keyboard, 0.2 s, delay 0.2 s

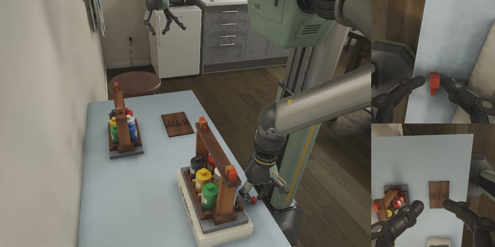R -110 291 1091, 0 100 1, 95 0 31, 25, tips 0 -22 145, 23 103 129, 0 20 146, -23 102 129. L 213 631 516, -2 100 -3, -91 -3 -40, 22, tips 0 21 145, 23 -101 131, 0 -19 147, -23 -99 132. Base. Camera 657, 0 57 82, 100 0 0

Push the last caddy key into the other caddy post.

L> x6 thumb 0 -4 0 middle 0 4 0
